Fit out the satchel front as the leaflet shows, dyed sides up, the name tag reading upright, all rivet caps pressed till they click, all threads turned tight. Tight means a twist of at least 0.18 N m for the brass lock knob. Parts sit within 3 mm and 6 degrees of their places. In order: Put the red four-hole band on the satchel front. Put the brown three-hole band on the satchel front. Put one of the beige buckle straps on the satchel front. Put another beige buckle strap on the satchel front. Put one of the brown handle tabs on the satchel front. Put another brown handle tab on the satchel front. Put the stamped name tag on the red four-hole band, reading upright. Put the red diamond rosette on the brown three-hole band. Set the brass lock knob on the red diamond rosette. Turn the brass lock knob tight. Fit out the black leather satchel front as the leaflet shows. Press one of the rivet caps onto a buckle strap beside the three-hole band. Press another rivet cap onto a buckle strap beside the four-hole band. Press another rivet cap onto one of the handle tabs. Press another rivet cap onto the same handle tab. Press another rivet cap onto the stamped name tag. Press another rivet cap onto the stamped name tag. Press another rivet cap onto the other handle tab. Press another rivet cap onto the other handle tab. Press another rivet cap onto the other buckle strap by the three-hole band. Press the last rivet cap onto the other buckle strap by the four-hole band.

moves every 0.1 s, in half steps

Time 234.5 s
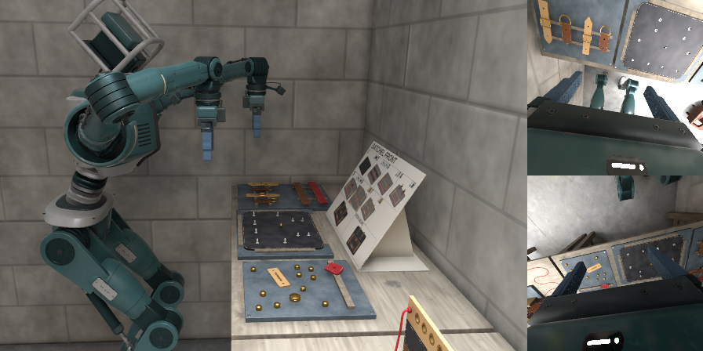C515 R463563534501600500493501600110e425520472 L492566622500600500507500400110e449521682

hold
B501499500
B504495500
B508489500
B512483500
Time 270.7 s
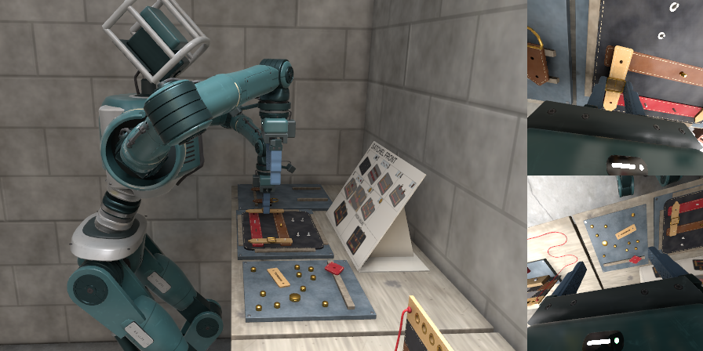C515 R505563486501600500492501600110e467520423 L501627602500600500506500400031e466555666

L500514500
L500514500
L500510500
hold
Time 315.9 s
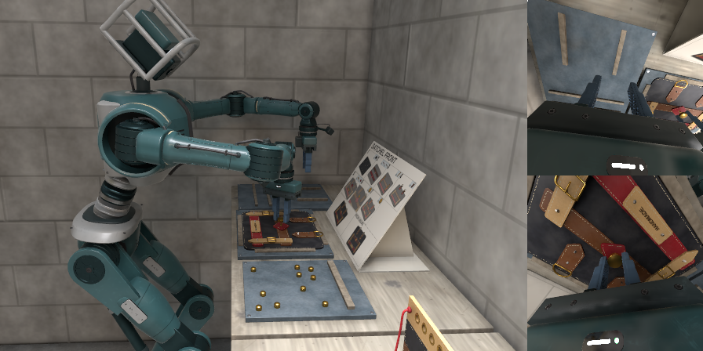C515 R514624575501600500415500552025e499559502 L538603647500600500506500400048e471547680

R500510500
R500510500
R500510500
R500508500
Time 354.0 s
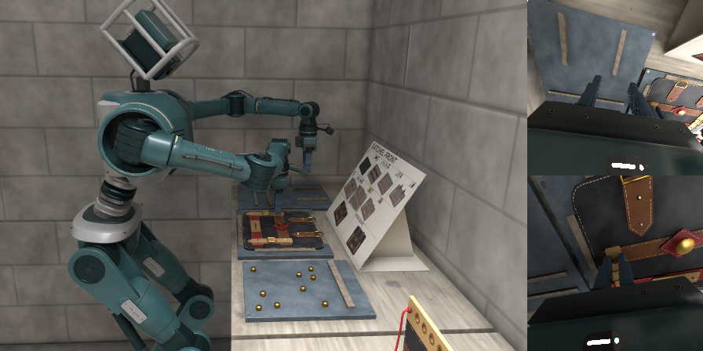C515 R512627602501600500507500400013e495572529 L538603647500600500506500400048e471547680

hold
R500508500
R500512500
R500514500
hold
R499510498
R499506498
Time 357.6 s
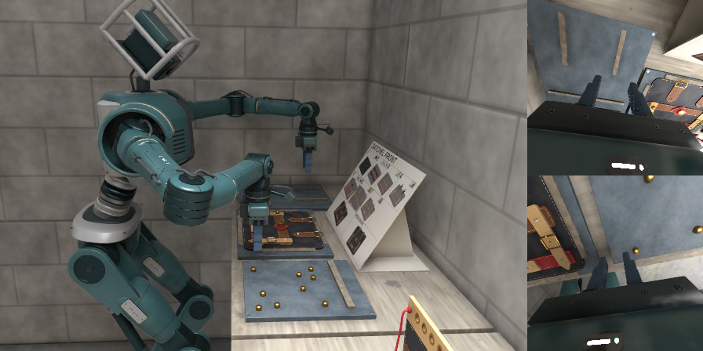C515 R496620514501600500508500400028e462564446 L538603647500600500506500400048e471547680

R489516439
R494520470
R499518491
R500512497
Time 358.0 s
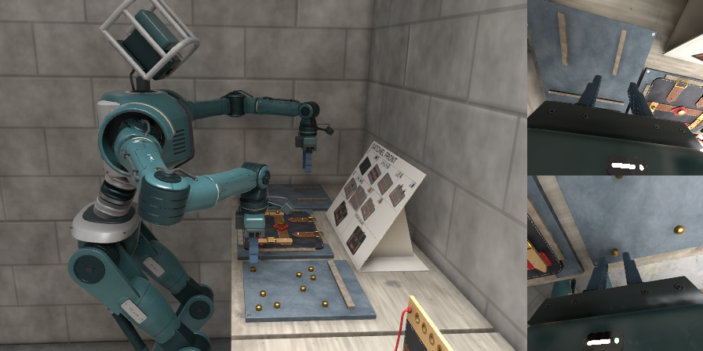C515 R494623505501600500508500400028e455562442 L538603648500600500506500400048e471547680

hold
R500502500
hold
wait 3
R501514502
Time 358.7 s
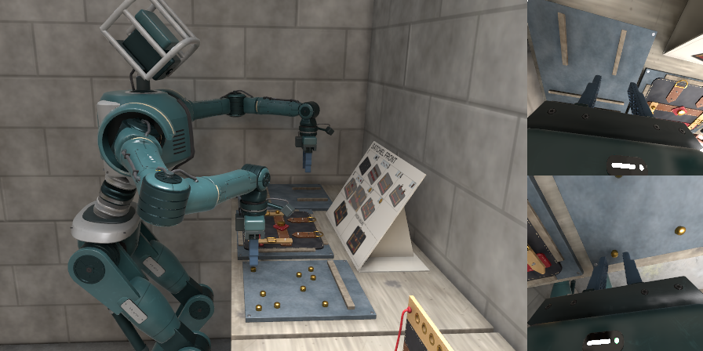C515 R494624505501600500508499400028e455562442 L538603647500600500506500400048e471547680

R501526502
R500530500
R500524500
R500514500
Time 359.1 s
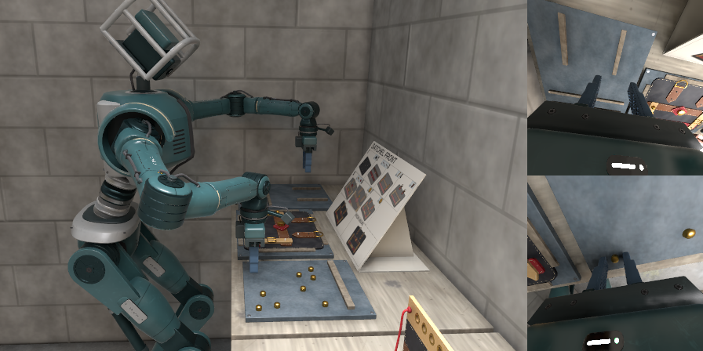C515 R494630505501600500508500400028e455564443 L538603647500600500506500400048e471547680

hold
hold
hold
R500500500500500500479
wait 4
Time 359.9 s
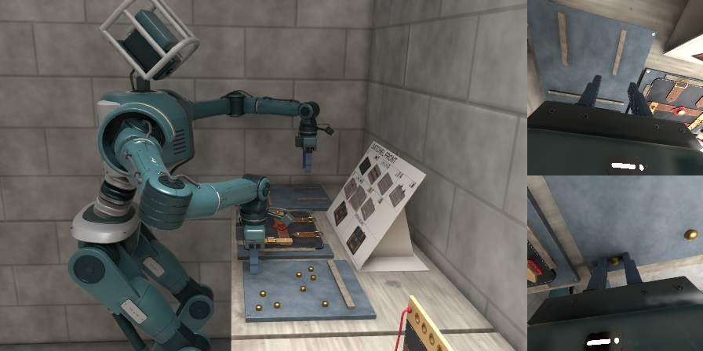C515 R494630505501600500508500400028e455564443 L538603647500600500506500400048e471547680

hold
hold
hold
hold
hold
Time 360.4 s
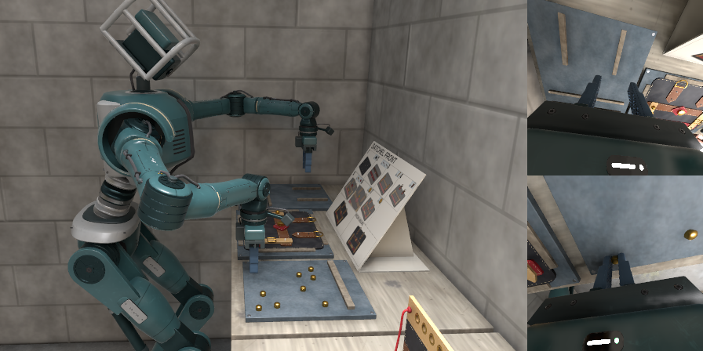C515 R494630505501600500508500400013e455564443 L538603647500600500506500400048e471547680

R500488500
R500470503
R500454517
R499448544
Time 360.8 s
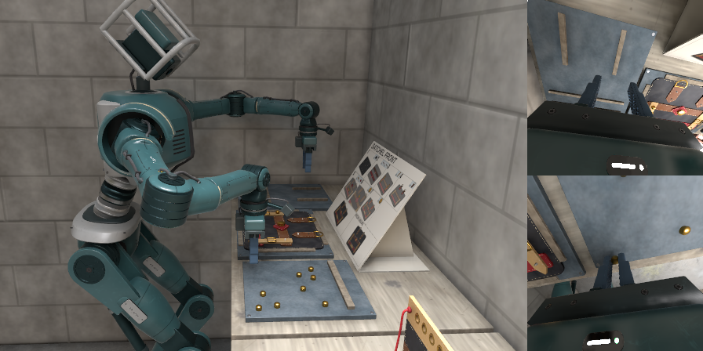C515 R494623508501600500507500400013e456563443 L538603647500600500506500400048e471547680

R498460577e567508541
R497480604
R497496617
R497502622
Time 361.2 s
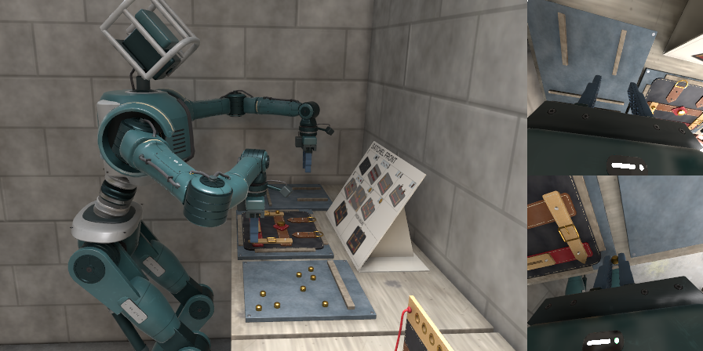C515 R494619530501600500507499400013e473567455 L538603647500600500506500400048e471547680

R496500623
R494500621
R496500620500500500500
R496500620e554510619
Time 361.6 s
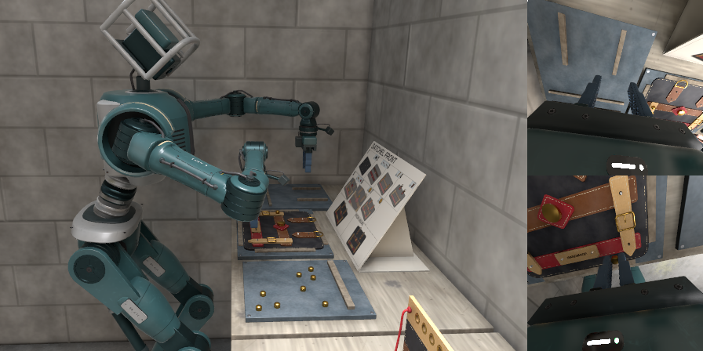C515 R493620556501600499507499400013e489573479 L538603647500600500506500400048e471547680

R496500620e542504619
R496500620
R496500620
R496500620
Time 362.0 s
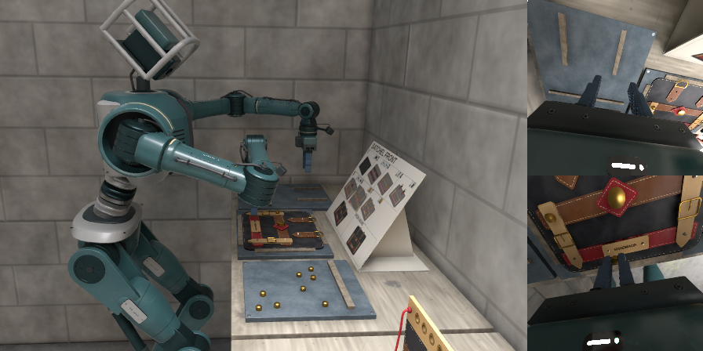C515 R493620582501600499507499400013e496574505 L538603647500600500506500400048e471547680

R496500613
R497500593
R499502564
R501508536
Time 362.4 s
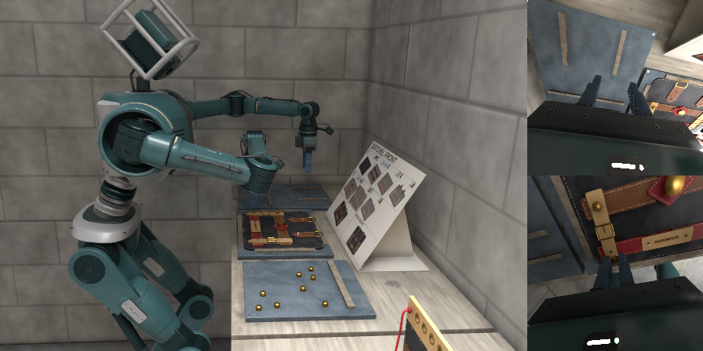C515 R492620599501600499507499400013e496573525 L538603648500600500506500400048e471547680

R501510516
R501510504
hold
hold
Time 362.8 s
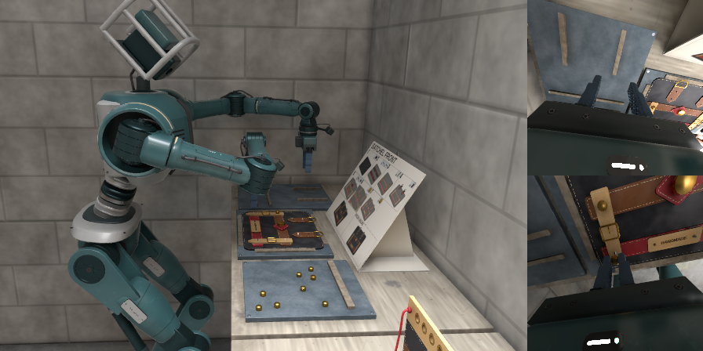C515 R492622600501600500507500400013e495574526 L538603647500600500506500400048e471547680

hold
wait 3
R500508500
R500514500
R501518502
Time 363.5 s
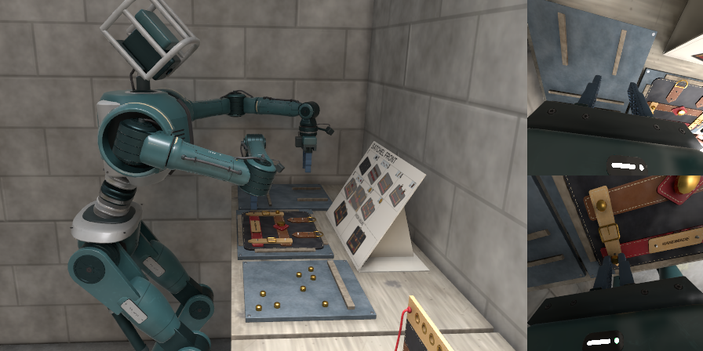C515 R492623600501600500507500400013e495574526 L538603647500600500506500400048e471547680

R503516500
R500514500
R500510500
R500508500
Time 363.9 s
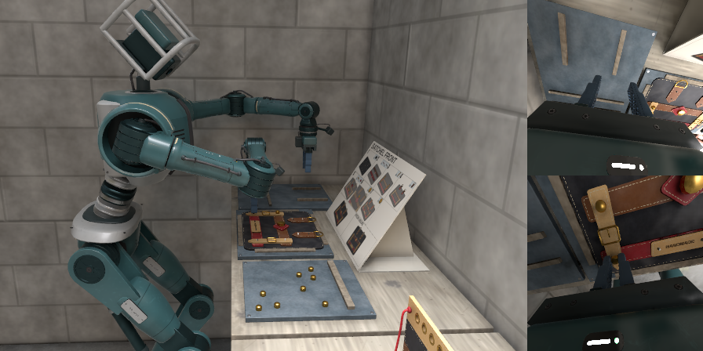C515 R492626600501600500507500400013e495576526 L538603647500600500506500400048e471547680

R500508500
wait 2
R500506500
R500512500
R500514500
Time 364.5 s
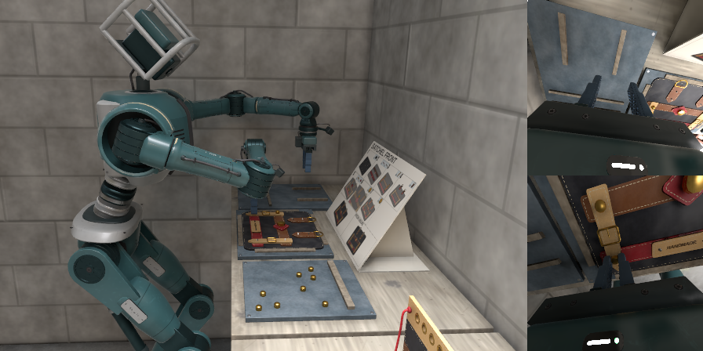C515 R492627600501600500507500400013e495576526 L538603647500600500506500400048e471547680

hold
R500510500
R500504500
R500500500
R500498500
hold
R500496500
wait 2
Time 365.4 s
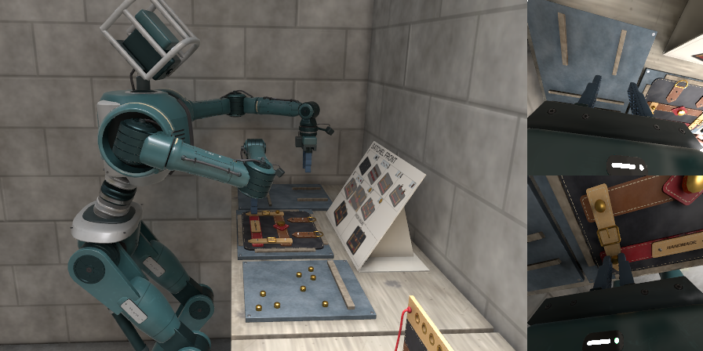C515 R492627600501600500507500400013e495576526 L538603648500600500506500400048e471547680

R500498500
hold
hold
R500498500500500500511
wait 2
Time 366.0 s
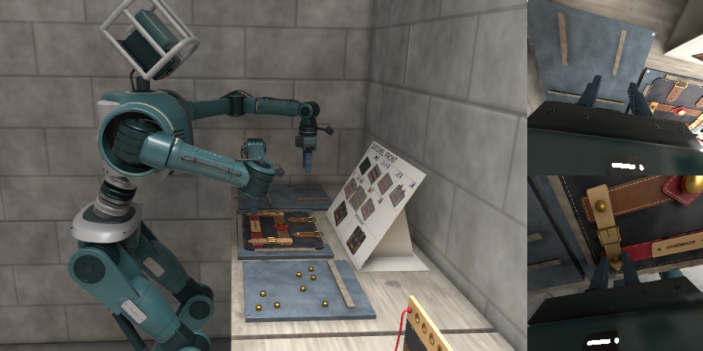C515 R492627600501600500507500400024e495576526 L538603647500600500506500400048e471547680

hold
R500490500
R500470497
R512462475
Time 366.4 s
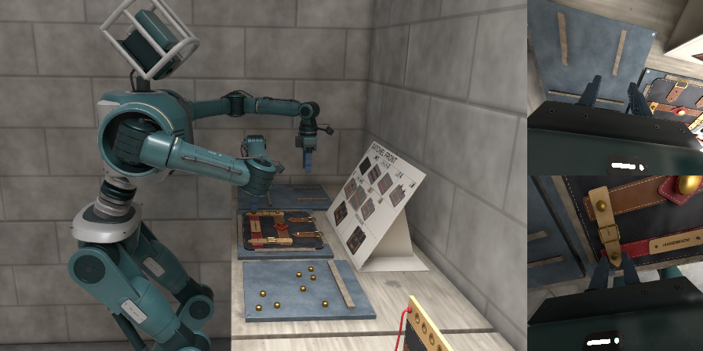C515 R493622600501600500507500400024e495575526 L538603648500600500506500400048e471547680

R529472436
R542486403500500500504
R547496389
R547500386
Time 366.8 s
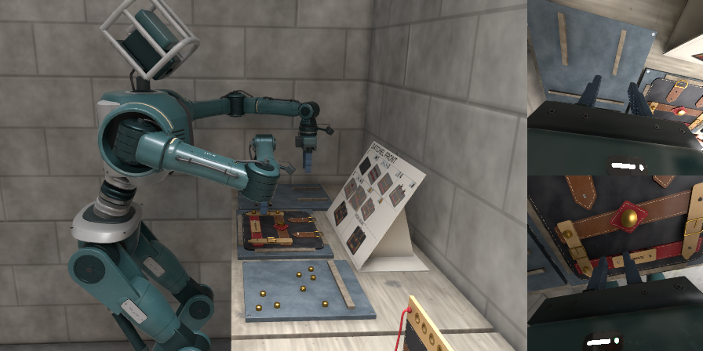C515 R501620579501600500507500400028e497573508 L538603647500600500506500400048e471547680

R547500386
R549500385
R550500387
R549500385
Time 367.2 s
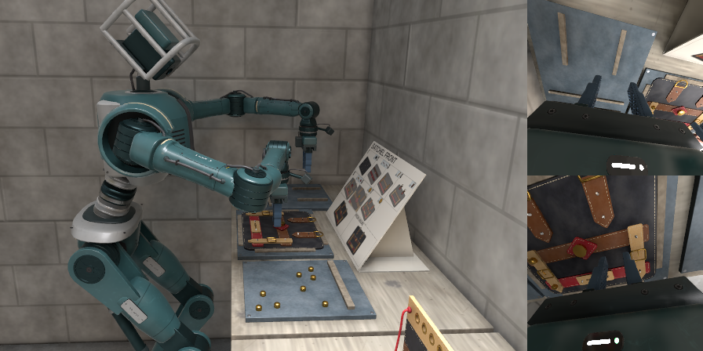C515 R511620555501600500507500400028e493571485 L538603647500600500506500400048e471547680

R547500386
R549500388
R549500385500500500500
R549500385
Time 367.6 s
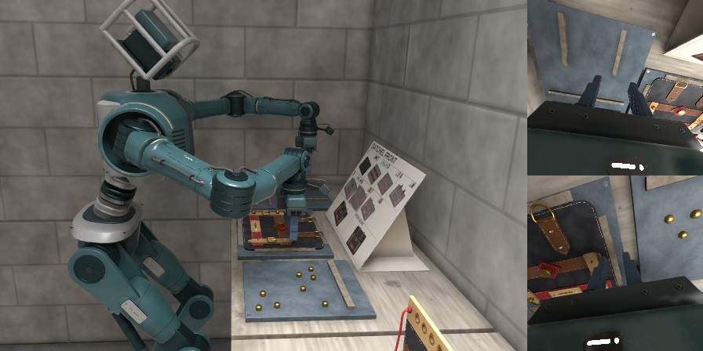C515 R521619530501600500508500400028e484568468 L538603648500600500506500400048e471547680

R549500385
R544504396
R539510412
R526516440
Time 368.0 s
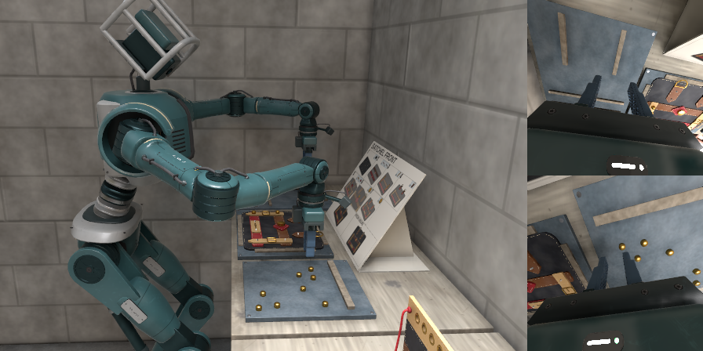C515 R530621509501600500508500400028e477565458 L538603647500600500506500400048e471547680

R513520469
R505518489
R502512499
hold
